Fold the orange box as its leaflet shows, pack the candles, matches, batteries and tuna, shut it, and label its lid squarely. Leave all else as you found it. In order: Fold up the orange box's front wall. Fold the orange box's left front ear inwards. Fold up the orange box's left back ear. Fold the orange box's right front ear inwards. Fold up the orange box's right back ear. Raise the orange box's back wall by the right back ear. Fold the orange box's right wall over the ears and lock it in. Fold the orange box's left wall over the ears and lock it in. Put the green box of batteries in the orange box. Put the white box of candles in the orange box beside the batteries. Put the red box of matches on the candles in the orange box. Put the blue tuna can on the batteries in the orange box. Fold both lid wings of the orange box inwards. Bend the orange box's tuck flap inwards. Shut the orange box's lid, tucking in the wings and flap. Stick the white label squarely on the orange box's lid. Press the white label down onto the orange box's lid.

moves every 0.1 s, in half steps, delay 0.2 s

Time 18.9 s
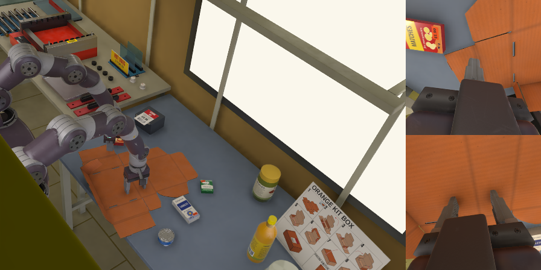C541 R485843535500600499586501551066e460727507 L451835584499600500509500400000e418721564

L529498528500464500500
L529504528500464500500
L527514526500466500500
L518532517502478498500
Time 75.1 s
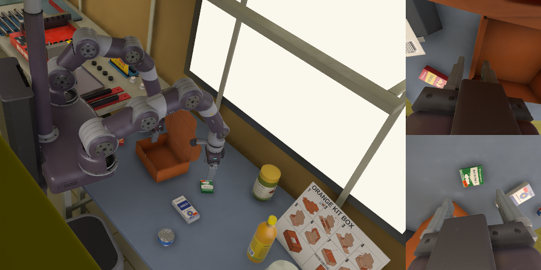C541 R559815549499600500511500401086e520704528 L495827602498600504554504416037e466708590

R498502500 L499506496
L498514498
L498518500
L498518500
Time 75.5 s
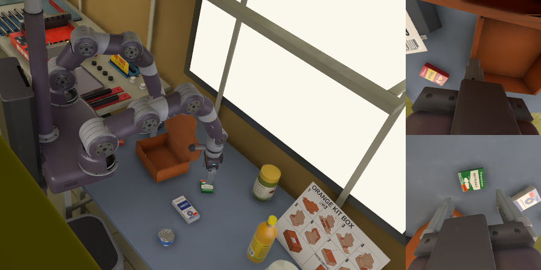C541 R559823549500600500511500401086e521709529 L496823602500600500554500416000e464704591

L498518500
L498524500
L498526502
L498524502
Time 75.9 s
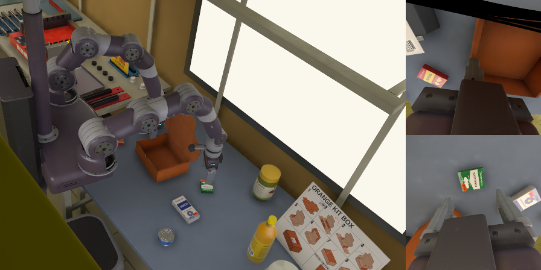C541 R558822549500600500511500401086e521709529 L496825601500600500554500416000e465706591

L498506502
L498486502
L498466500
L494456499500498498510
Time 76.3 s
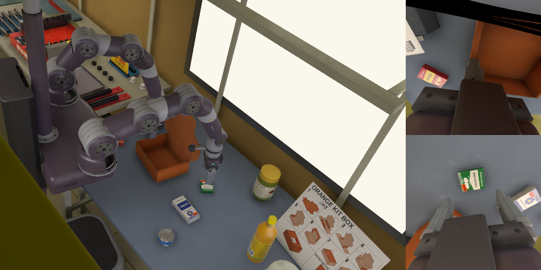C541 R559823549500600500511500401086e521710529 L496825602499600500554500416000e465706592

L476472499500484498500
L461492503500470500508
L455502506500466500500
L455504508500466500508
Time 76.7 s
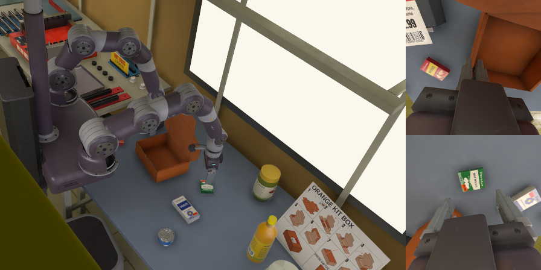C541 R559823549500600500511500401086e521709529 L493818602501600500561499421018e462700591

L453504506500466502500
L451502504500464500509
L451502504500464500500
L455502506500466500509
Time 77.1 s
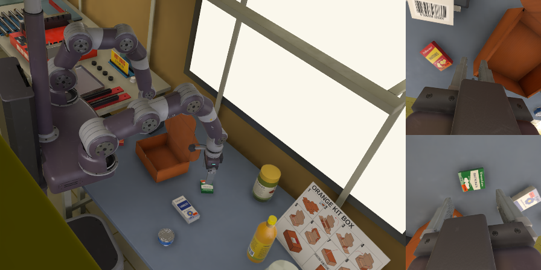C541 R559823549500600500511500401086e521709529 L483819603500600500580500440035e458698593

L455504504500466500500
L453504504500464502509
L453502506500466502500
L455502506500466500509
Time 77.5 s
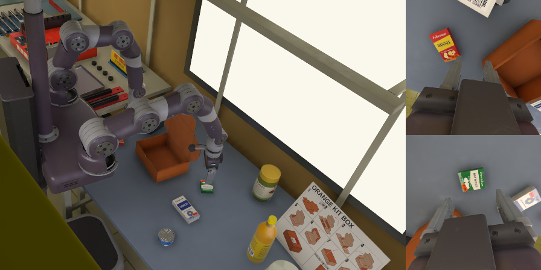C541 R559823549500600500511500401086e521709529 L473820604500600500593499464053e454696595

L453504504500466500500
L453504504502466500509
L455502504502466500500
Re500500500 L459502505500468500500e473502506
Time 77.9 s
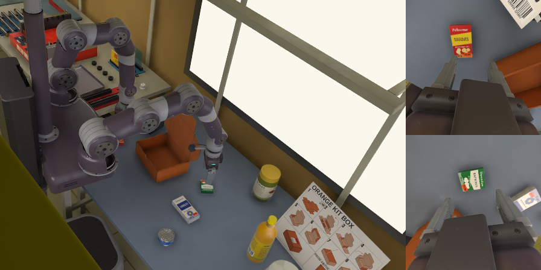C541 R559823549500600500511500401086e521709529 L463821606500600500599500490071e450696598

L473502503500480500500
L490500501
hold
hold
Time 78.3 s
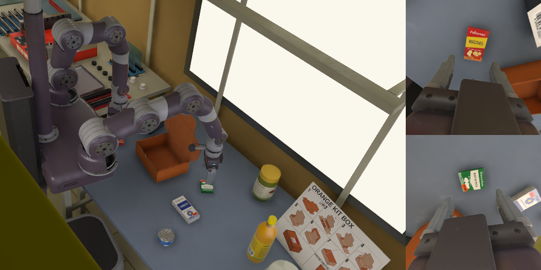C541 R559823549500600500511500401086e521709529 L456822606501600500600499509071e446696599

R508532501500504500497
R516564502500506500495
R514578500500504500500
R508574499500502498495
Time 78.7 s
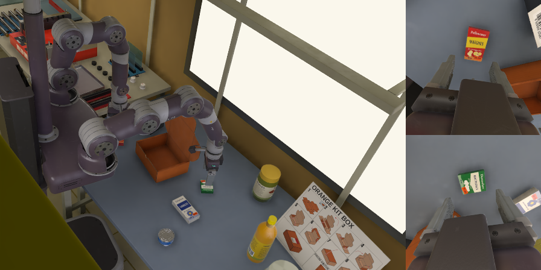C541 R560828549500600500509500400081e522712529 L456822607500600500600500509071e446696599

R504554501
R500532500500500498496
R498512500
hold
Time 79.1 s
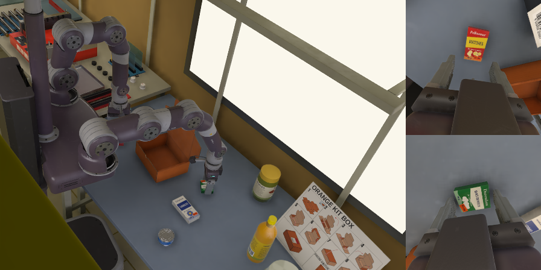C541 R562842549500600499507500400072e525727530 L456822607500600500600500508071e446696599

hold
R498500500500500500495
hold
R498498500500500500495
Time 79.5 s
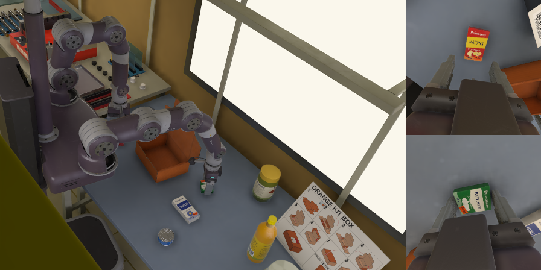C541 R562843550500600500507500400067e525729530 L456822607500600500600500508071e446696599

hold
R500498498502500500495
hold
R498490500
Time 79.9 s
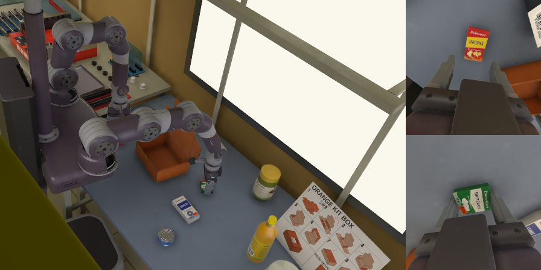C541 R562843550500600500507500400064e525729530 L456822607500600500600500508071e446696599

R498452500
R498412498
R500396486498500500500
R506404471498498500500
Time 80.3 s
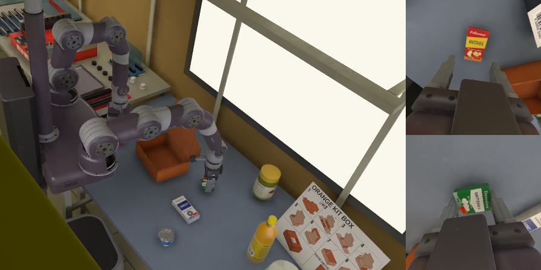C541 R562836550500600501507501400064e525725529 L456822607500600500600500508071e446696599

R516440442500496500500
R524472412500494502500
R528490399500492502500
R528496395498492500500
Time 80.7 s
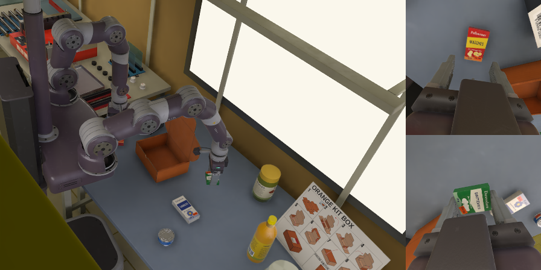C541 R564820540500600500510500400063e523708524 L456822607500600500600500508071e446696599

R528498395498492498500
R528498399498492498500
R528496399498492500500 L498498500
R528496399498492500500
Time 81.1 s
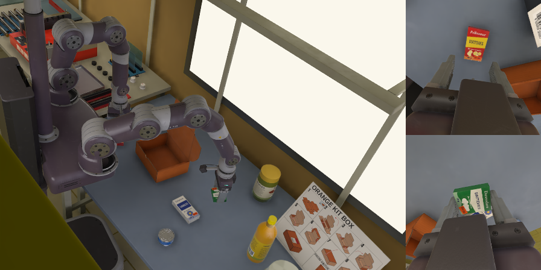C541 R570820518500600501516501401063e528707510 L456822606500600500600500509071e446696599

R528498399498492500500
R523496402498492498500
R503496430498490498500
R480496465498486500500
